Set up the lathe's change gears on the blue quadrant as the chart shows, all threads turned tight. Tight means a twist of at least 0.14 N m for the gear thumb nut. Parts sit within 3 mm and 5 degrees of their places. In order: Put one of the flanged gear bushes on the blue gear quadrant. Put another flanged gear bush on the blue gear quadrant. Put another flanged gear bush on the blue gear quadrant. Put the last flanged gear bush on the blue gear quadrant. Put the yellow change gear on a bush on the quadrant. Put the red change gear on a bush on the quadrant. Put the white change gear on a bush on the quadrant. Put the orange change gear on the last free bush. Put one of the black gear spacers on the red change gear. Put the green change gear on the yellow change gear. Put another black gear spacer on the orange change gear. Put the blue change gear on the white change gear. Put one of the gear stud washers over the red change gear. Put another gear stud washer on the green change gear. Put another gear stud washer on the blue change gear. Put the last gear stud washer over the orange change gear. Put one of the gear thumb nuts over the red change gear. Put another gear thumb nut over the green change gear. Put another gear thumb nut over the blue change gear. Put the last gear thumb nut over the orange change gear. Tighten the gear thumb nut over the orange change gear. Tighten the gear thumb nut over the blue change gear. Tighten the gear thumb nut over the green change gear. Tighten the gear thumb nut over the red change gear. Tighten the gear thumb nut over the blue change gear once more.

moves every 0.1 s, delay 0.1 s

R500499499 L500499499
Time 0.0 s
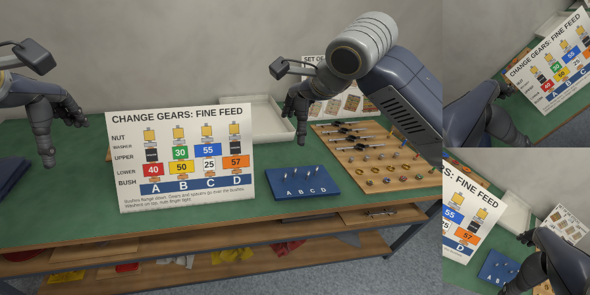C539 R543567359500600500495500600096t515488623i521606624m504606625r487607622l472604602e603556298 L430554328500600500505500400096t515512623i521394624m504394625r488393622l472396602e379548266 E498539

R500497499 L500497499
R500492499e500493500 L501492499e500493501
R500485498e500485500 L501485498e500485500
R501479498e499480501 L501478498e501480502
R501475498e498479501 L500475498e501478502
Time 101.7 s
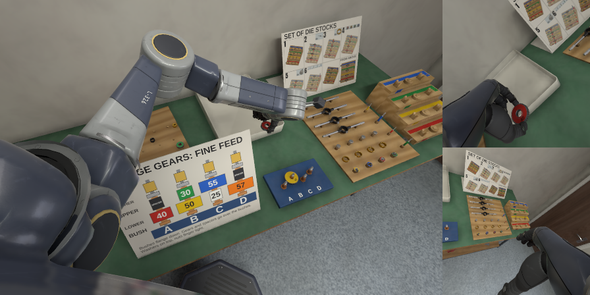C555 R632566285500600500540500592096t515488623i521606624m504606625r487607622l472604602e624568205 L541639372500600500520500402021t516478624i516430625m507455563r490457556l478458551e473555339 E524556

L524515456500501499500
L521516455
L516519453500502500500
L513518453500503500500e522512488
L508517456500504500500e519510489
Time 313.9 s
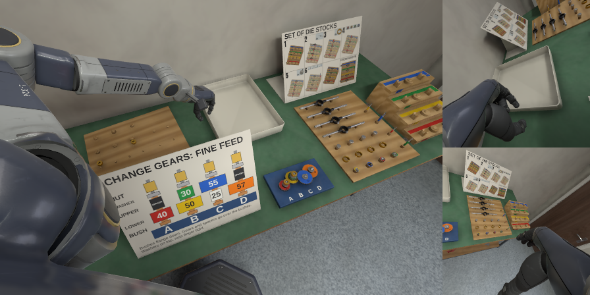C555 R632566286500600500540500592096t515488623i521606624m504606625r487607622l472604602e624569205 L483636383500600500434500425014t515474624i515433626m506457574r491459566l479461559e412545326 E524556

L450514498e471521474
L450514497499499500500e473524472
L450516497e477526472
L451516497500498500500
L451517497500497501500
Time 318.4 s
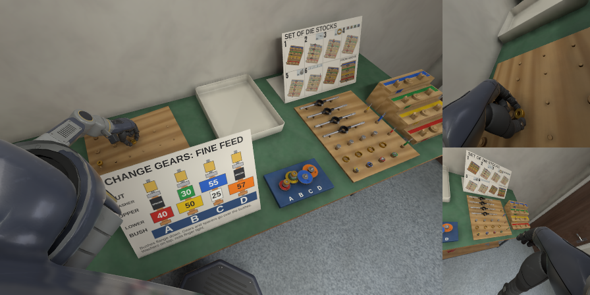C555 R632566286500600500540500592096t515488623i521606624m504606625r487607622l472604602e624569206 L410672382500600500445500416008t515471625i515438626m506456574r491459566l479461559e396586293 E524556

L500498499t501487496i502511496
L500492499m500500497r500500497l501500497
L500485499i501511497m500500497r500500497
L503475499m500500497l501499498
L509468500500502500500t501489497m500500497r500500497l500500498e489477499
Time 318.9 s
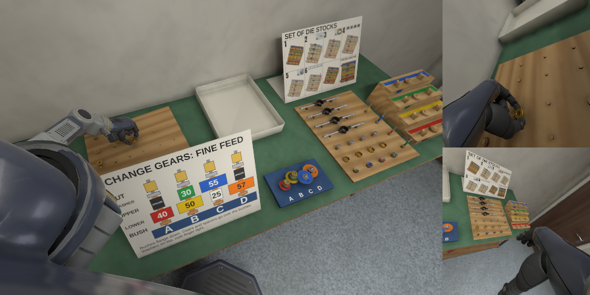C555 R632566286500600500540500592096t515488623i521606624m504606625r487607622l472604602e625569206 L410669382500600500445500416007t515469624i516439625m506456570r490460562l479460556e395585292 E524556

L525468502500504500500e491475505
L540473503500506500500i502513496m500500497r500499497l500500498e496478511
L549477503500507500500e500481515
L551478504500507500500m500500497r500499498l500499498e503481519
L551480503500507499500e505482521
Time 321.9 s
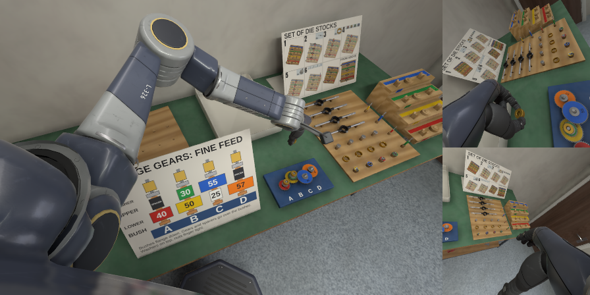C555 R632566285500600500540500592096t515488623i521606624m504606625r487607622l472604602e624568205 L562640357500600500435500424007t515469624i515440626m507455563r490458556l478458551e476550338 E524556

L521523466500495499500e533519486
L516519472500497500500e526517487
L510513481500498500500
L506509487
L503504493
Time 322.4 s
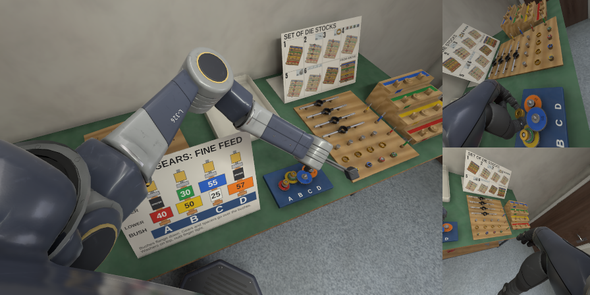C555 R632567286500600500540500592096t515488623i521606624m504606625r487607622l472604602e623569206 L573652341500600500442500419007t515469624i515440626m507455563r490458556l478458551e491560332 E524556

hold
hold
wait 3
L497499500
hold
hold
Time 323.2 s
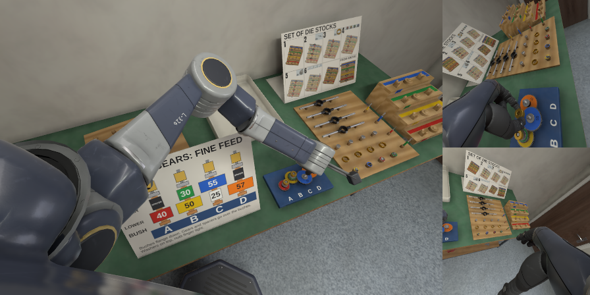C555 R632567286500600500540500592096t515488623i521606624m504606625r487607622l472604602e624569205 L574653339500600500442500419007t515469624i515440626m507455563r490458556l478458551e492561331 E524556

hold
L499506499
L499512499
L499513499
L498510499
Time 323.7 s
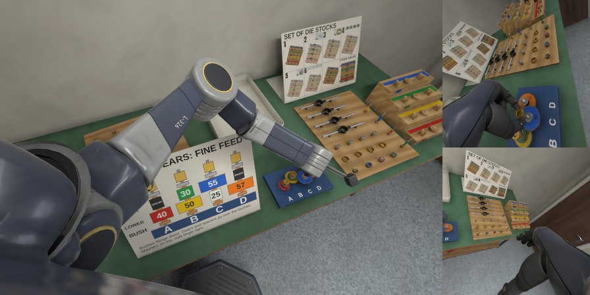C555 R632567286500600500540500592096t515488623i521606624m504606625r487607622l472604602e624569205 L574657339500600500442500419007t515469624i515440626m507455563r490458556l478458551e492563331 E524556

L498508500
L499507500
L499507499
L498506499e505503497
L498505499
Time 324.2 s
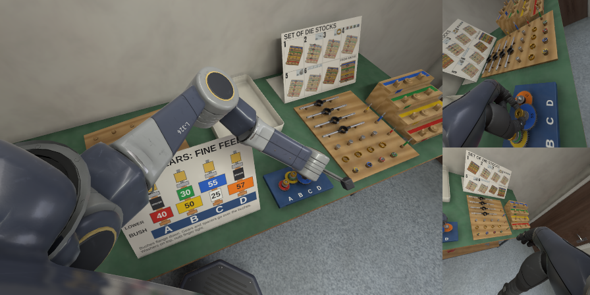C555 R632567286500600500540500592096t515488623i521606624m504606625r487607622l472604602e624569205 L574662339500600500442500419007t515469624i515440626m507455563r490458556l478458551e493567329 E524556

L499503500
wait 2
Lt500492498i501509497r500499500
Lt500497499i500503499
Lt500501500i500499500r500501500
Lt500502500i500498500r500501500
Lt500503500i500497500
Lt500504500i500496500
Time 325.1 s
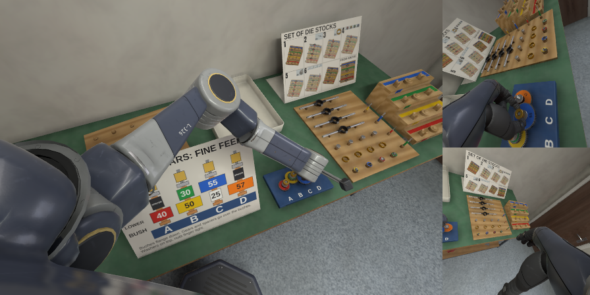C555 R632567286500600500540500592096t515488623i521606624m504606625r487607622l472604602e624569206 L574663340500600500442500419011t515472624i515438626m507455563r490458556l478458551e494567329 E524556

Lt500502500i499495500m500500502r500500501l500501501
Lt500499500r500502503l500500503
L499498499t500499500i500498500m500501507r500501506l500501503
L499493499m500503506r500501504l501503504
L498485500500499500500m500501506l501502504
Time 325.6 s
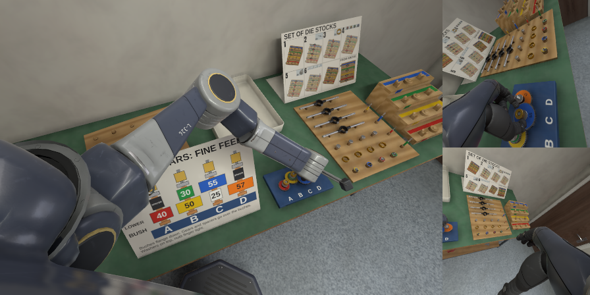C555 R632567286500600500540500592096t515488623i521606624m504606625r487607622l472604602e624569205 L574662339500600500442500419015t515474624i515432626m507456567r491460561l478459554e494567329 E524556

L494477508500497500500m499500505r500500502l501501503
L490471516500494500500e490481509
L485468525500490500500r500500502l500500502e489478509
L480468532500487500500r499500502
L475470536500485500500
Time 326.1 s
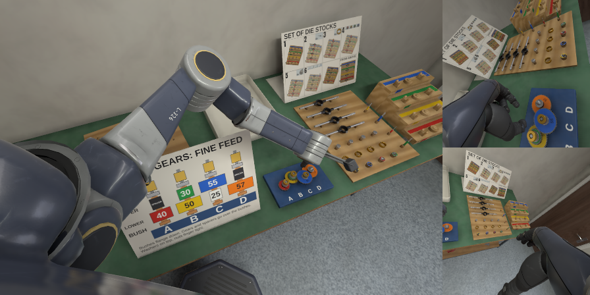C555 R632567286500600500540500592096t515488623i521606624m504606625r487607622l472604602e624569206 L570649348500600500452500412014t515474624i515432626m506457573r491460564l479461559e489559333 E524556

L471473535500485500500r500500502
L468475534500484500500e481484508
L465478532500484501500e481484506
L462481530500484501500e478488506
L460484527500484500500e477488505
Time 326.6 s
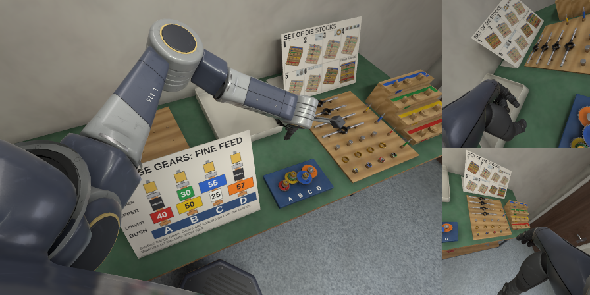C555 R632567285500600500540500592096t515488623i521606624m504606625r487607622l472604602e624569205 L553636367500600500480500402014t515474624i515432626m506457573r490460566l479461559e478550338 E524556

L457487525500484500500e475488504
L454489522500484500500e473492504
L451492518500485500500e471492503
L449495514500485500500e473494502
L448499511500485501500e471494500
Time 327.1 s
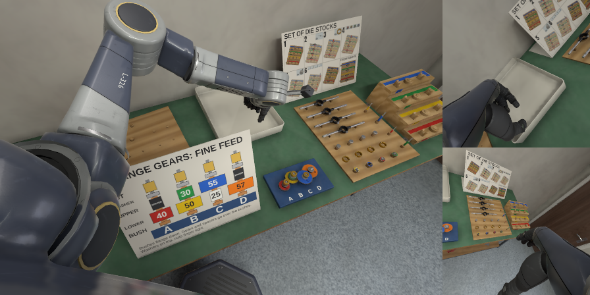C555 R632566285500600500540500592096t515488623i521606624m504606625r487607622l472604602e624568205 L529629379500600500509500400014t515474624i515432626m506457573r490460566l479461559e463544340 E524556

L447500508500485501500e470495499
L447503505500485500500e470497498
L447505503500486500500e471498497
L446507500500486500500e470497495
L446507497500486500500
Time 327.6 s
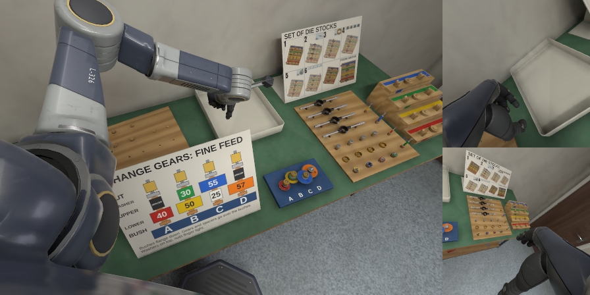C555 R632566285500600500540500592096t515488623i521606624m504606625r487607622l472604602e624569205 L501631382500600500536500407014t515474624i515432626m506457573r490460566l479461559e446541339 E524556

L447508495500486500500
L448510494500486501500e472501492
L448511492500487501500e474500491
L448511491500487500500e475500490
L448512491500486500500
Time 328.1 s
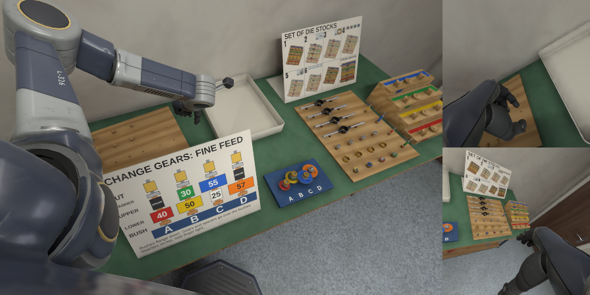C555 R632566285500600500540500592096t515488623i521606624m504606625r487607622l472604602e624569205 L472636379500600500559500419014t515474624i515432626m506457573r490460566l479461559e429541335 E524556

L449512490500486500500e470511486
L449512488500487500500e466516482
L449513487500487500500e470512482
L450513487500486500500e471514480
L450514487500485500500e472519478
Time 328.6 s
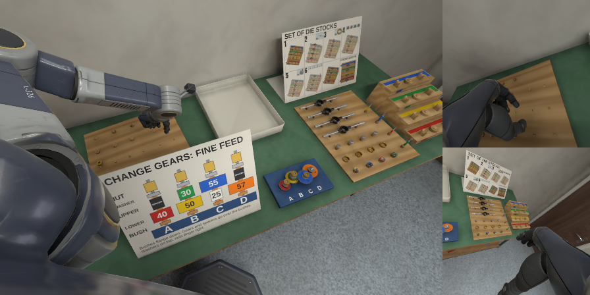C555 R632566286500600500540500592096t515488623i521606624m504606625r487607622l472604602e624569205 L445643374500600500578500437014t515474624i515432626m506457573r490460566l479461559e413545326 E524556

L451514487500485500500
L451513487500486501500
L451514486500486501500e478516475
L451515485500485500500e480518475
L451514485500485500500
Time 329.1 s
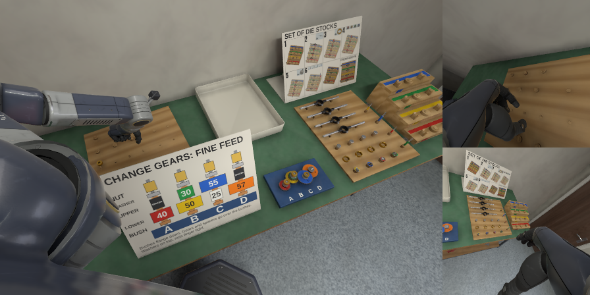C555 R632566286500600500540500592096t515488623i521606624m504606625r487607622l472604602e624568206 L418651366500600500592500461014t515474624i515432626m506457573r490460566l479461559e399553313 E524556

L451513485500485500500e485516475
L452514485500485500500e486520473
L453514485500486500500e490516478
L460512487500488501500e494508486
L468509490500489501500
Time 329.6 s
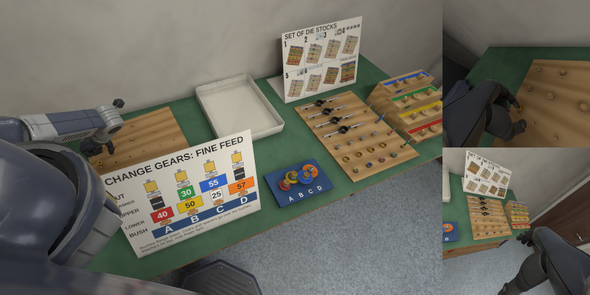C555 R632566286500600500540500592096t515488623i521606624m504606625r487607622l472604602e625569206 L392659359500600500599500488014t515474624i515432626m506457573r490460566l479461559e391562299 E524556

L477506492500491500500
L484504495500494500500
L492501497
L498500498
hold
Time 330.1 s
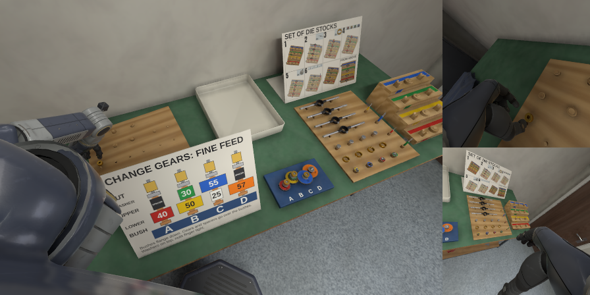C555 R632566286500600500540500592096t515488623i521606624m504606625r487607622l472604602e625569206 L383662356500600500600500499014t515474624i515432626m506457573r490460566l479461559e390565296 E524556

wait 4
L501500499
hold
hold
hold
L500506499t500502500i500499500
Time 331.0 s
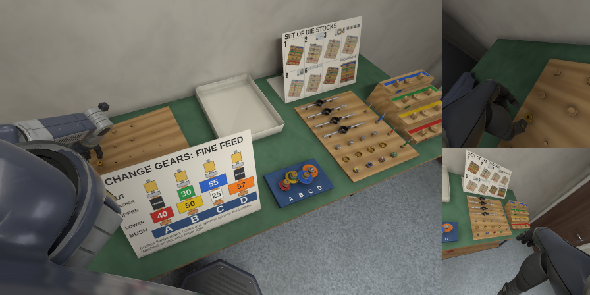C555 R632566286500600500540500592096t515488623i521606624m504606625r487607622l472604602e624569206 L383662356500600500600500499014t515474624i515432626m506457573r490460566l479461559e390565296 E524556

L500513499
L500516499m500500501
L500515499
L500513499
L500511499
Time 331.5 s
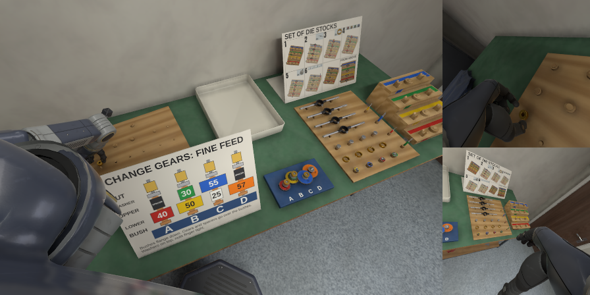C555 R632566286500600500540500592096t515488623i521606624m504606625r487607622l472604602e625569206 L383669356500600500600500499017t515476624i516431626m506457574r490460566l479461559e391569297 E524556

L500508499e502511497
L500504499e501510496
L500502499e501506497
hold
hold
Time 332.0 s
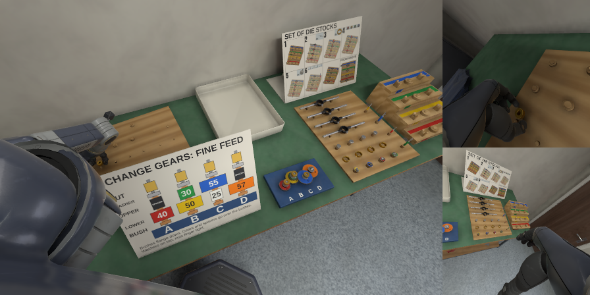C555 R632566286500600500540500592096t515488623i521606624m504606625r487607622l472604602e625569206 L383673356500600500600500499017t515476624i516431626m506457574r490460566l479461559e392574296 E524556

hold
Lt500495500i500506500
hold
Li500506499
Lt500496500i500507499
hold
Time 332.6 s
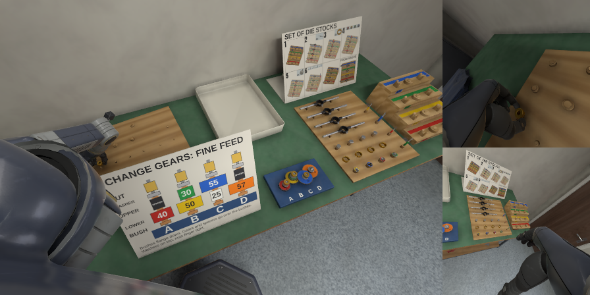C555 R632566286500600500540500592096t515488623i521606624m504606625r487607622l472604602e624569206 L383673356500600500600500499009t515471624i516437626m506457574r490460566l479461559e392574296 E524556

Lt499500500i500501500
Lt500495499i500504499m500500499r500500499
Lt501491497i501508497m500500497r500500497l501499498
Lt501489497i501510497
Li502509497m500500497r500500497l501500497
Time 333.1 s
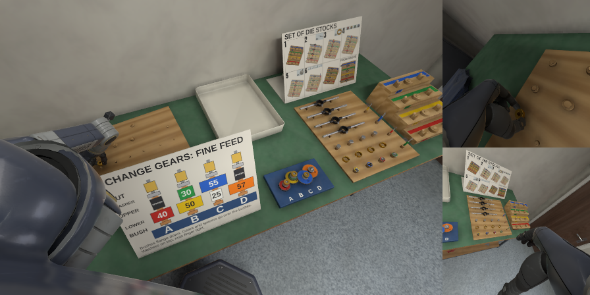C555 R632566286500600500540500592096t515488623i521606624m504606625r487607622l472604602e624569206 L383673356500600500600500499007t515470624i515439625m506457573r490460565l479461559e392574296 E524556

L500496499t501488497i502511497m500500497r500500497l500500498
L500489499m500500497r500500497l500500498
L502480499t501489497m500500497r500500497l500500498
L505472500500502500500
L516471504500505500500m500500497r500499497l500499498e496481503
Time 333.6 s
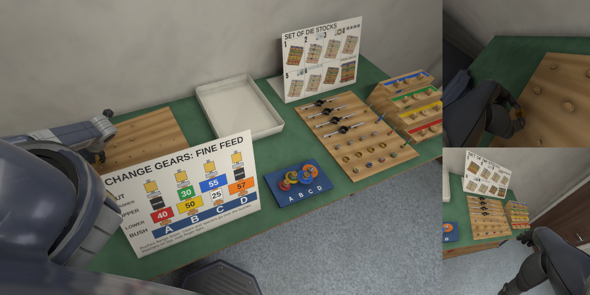C555 R632566286500600500540500592096t515488623i521606624m504606625r487607622l472604602e624569206 L384668356500600500600500499006t515469624i516439626m506456568r491460560l479460555e391572295 E524556

L532475510500509500500e501484511
L544481514500512500500m500500497l500499498e505491515
L548484515500513500500m500500497r499499499e508493519
L549486514500513500500e510494521
L549486513500513500500m500499499r499499499l500499499e512495522
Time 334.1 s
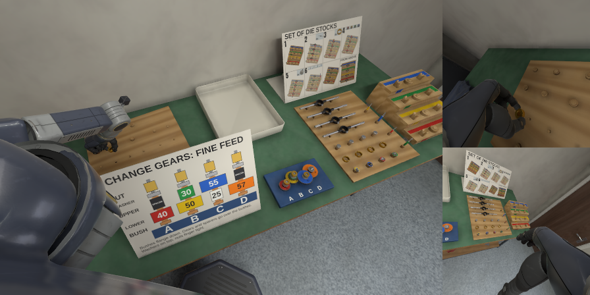C555 R632566286500600500540500592096t515488623i521606624m504606625r487607622l472604602e625569206 L401656362500600500598500481006t515469624i516439626m506456564r490459557l479459552e392564300 E524556

L549486513500514500500e514498522
L549487513500513500500e516499523
L549489513500513499500r500499499e518498524
L549489513500513499500e520498524
L549488512500513500500e522498524
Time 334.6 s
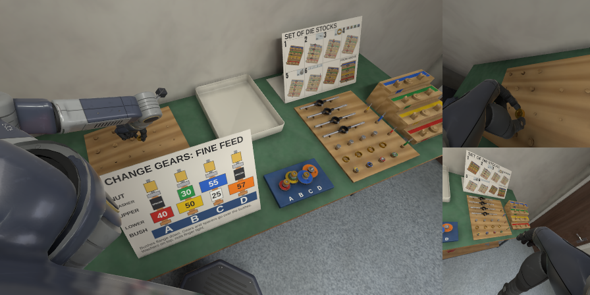C555 R632566286500600500540500592096t515488623i521606624m504606625r487607622l472604602e624569206 L428649370500600500591500457007t515469624i516439626m506455563r490458556l478458551e400563313 E524556

L549489512500513500500e524498524
L549489511500514500500e525498523
L549489511501514499500e525496521
L550489510501514499500
L550489510500513500500
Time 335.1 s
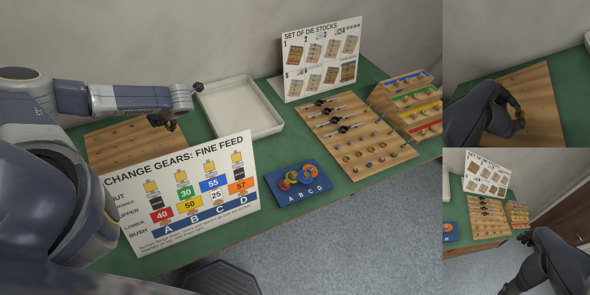C555 R632566286500600500540500592096t515488623i521606624m504606625r487607622l472604602e624569205 L455643377500600500577500436007t515469624i516439626m506455563r490458556l478458551e412561325 E524556

L550490509500513500500
L550491509500514499500e533498517
L550491507500514499500e532495515
L550491506501513500500e533497513
L550491505501513500500e536498512
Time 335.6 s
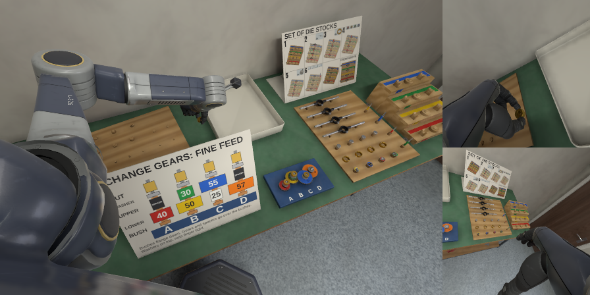C555 R632566286500600500540500592096t515488623i521606624m504606625r487607622l472604602e624569205 L483638382500600500558500418007t515469624i516439626m506455563r490457556l478458551e429560335 E524556

L551492504500514500500e536498510
L551493502500514499500e534501507
L551494499500513499500e534502505
L551496496500513499500t502489497i501511496r500499500e537500504
L550497493501514500500
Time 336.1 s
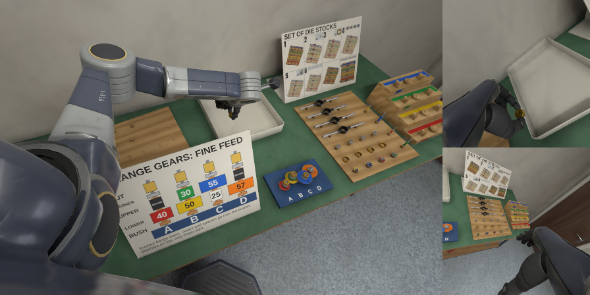C555 R632567285500600500540500592096t515488623i521606624m504606625r487607622l472604602e624569205 L512634384500600500535500406007t515469624i516439626m506455563r490458556l478458551e448560340 E524556

L549499488501514500500
L548503483500514499500e534505498
L546506479500513499500e532505496
L543509474501513500500e532505495
L541512470501513500500
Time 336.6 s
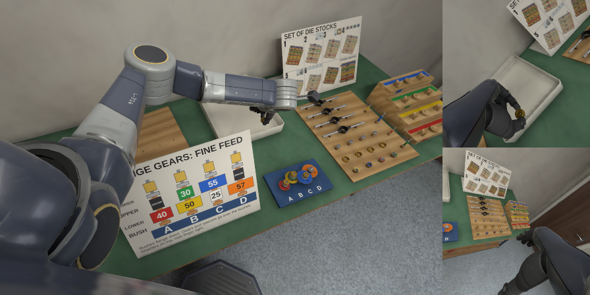C555 R632567285500600500540500592096t515488623i521606624m504606625r487607622l472604602e624569205 L539635377500600500510500401007t516469624i516440625m506455563r490457556l478458551e467561339 E524556

L538514469500513499500
L537516468500513499500e528510490
L536517468500512499500e530510488
L537518469500513500500e530512485
L537518471500514500500e530512484
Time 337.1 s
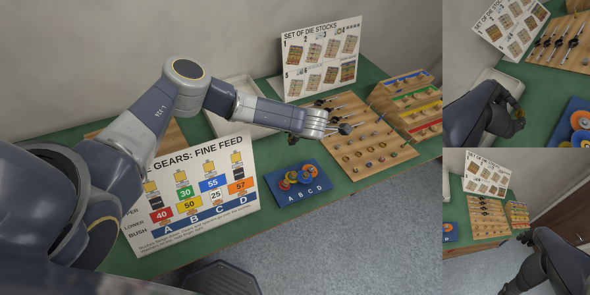C555 R632566285500600500540500592096t515488623i521606624m504606625r487607622l472604602e624568205 L561643361500600500486500401007t516469624i516440625m506455563r490457556l478458551e482566334 E524556

L535516474500513499500e527510484
L530513479500512499500
L523509485500509499500
L515507489500506499500
L508504493500504499500
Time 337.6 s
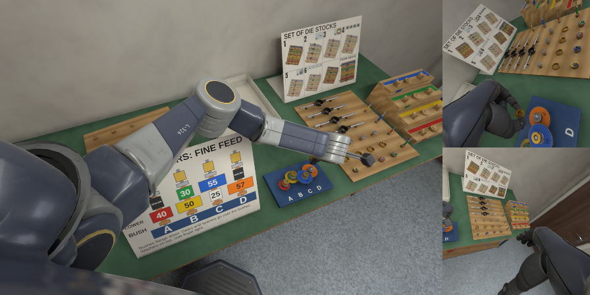C555 R632566286500600500540500592096t515488623i521606624m504606625r487607622l472604602e623568206 L579652349500600500464500407007t516469624i516440625m506455563r490457556l478458551e495571327 E524556

L503500497
hold
hold
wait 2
L497499500
hold
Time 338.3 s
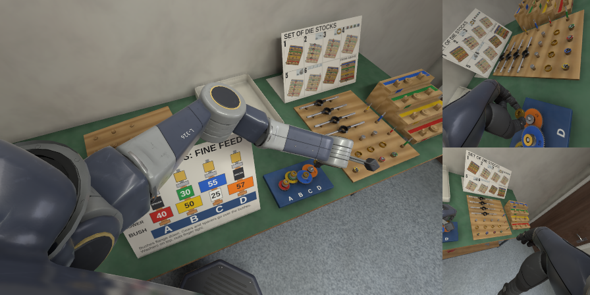C555 R632566286500600500540500592096t515488623i521606624m504606625r487607622l472604602e624568206 L582653347500600500461500408007t516469624i516440625m506455563r490457556l478458551e497573325 E524556

L497499500
hold
Lt500489497
hold
L498502499
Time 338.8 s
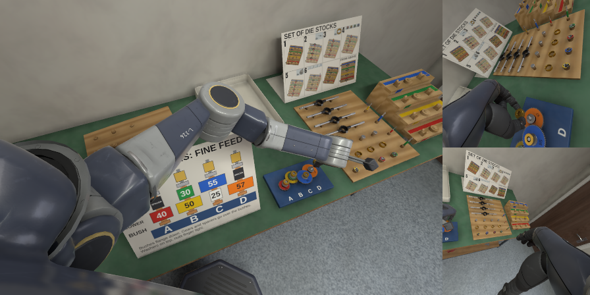C555 R632566286500600500540500592096t515488623i521606624m504606625r487607622l472604602e624568206 L582653347500600500461500408007t516469624i516440625m506455563r490457556l478458551e497572325 E524556

L498508499
L498512499
L498512499
L498509499
L499508499
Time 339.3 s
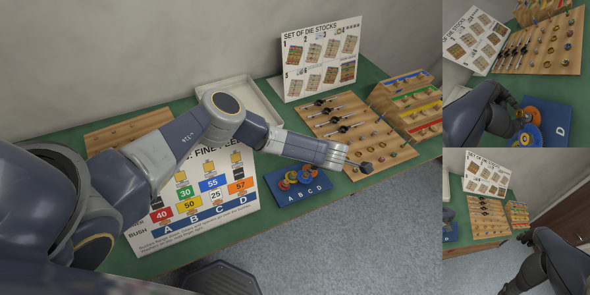C555 R632566286500600500540500592096t515488623i521606624m504606625r487607622l472604602e624568206 L581658347500600500461500408007t515469624i516440625m506455563r490457556l478458551e497575324 E524556

L499507499
L498506499e506502496
L498505500
L499503500
L498502499
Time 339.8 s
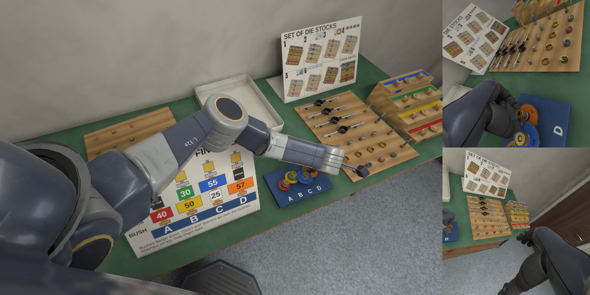C555 R632566286500600500540500592096t515488623i521606624m504606625r487607622l472604602e624569206 L581662347500600500461500408007t515469624i516440625m506455563r490457556l478458551e498577323 E524556

hold
L498500500
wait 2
Lt500494499i501505499
Lt500501500i500501500
Lt500501500i500499500
Lt500502500i500497500
Lt500503500i500496500
hold
Li499497500m500500501r500501501l500500501
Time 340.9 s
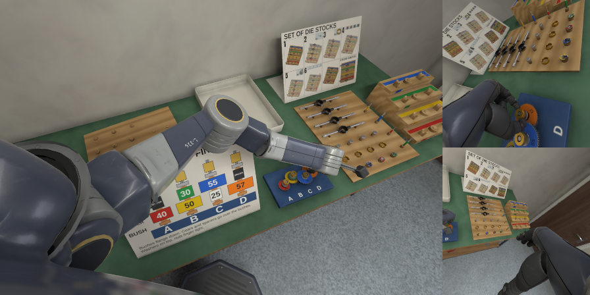C555 R632566286500600500540500592096t515488623i521606624m504606625r487607622l472604602e624569206 L581663347500600500461500408012t515473624i516437625m506455563r490457556l478458551e499578322 E524556

Lm500500502r500502504l501502503
Li500498500m500501507r500501503l501503504
Li500499500m500501505r500501506l501503504
L499495499l500501504
L499489499m500500502
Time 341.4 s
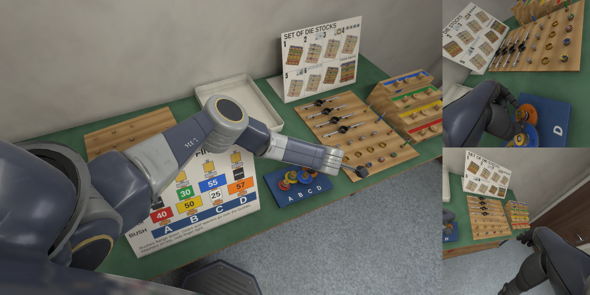C555 R632566286500600500540500592096t515488623i521606624m504606625r487607622l472604602e624569206 L581663347500600500461500408015t515474624i515433626m506457569r490459560l479461555e499578322 E524556

L498479500t500499500m500500502r500500502l500499503
L498469500m500500502r500500502l501500502
L497460499m500500502r500500502e494478512
L496451500500500501500m500500502e492471513
L492447500m500500502r500501501e490471513
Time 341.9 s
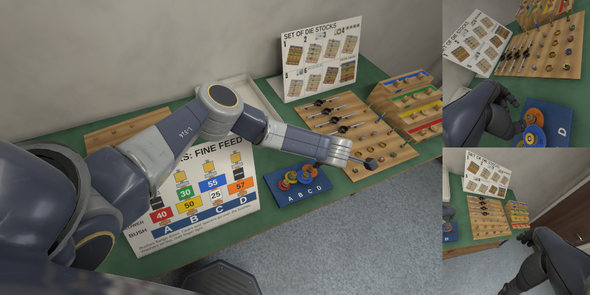C555 R632566286500600500540500592096t515488623i521606624m504606625r487607622l472604602e624569205 L581650347501600500461500408014t515473624i515433626m506457571r490459565l479461559e496571327 E524556

L487447499m500500502e484472514
L481449500e481473514
L477451500m500499501e478473513
L474452500e476474512
L473453500e473476510
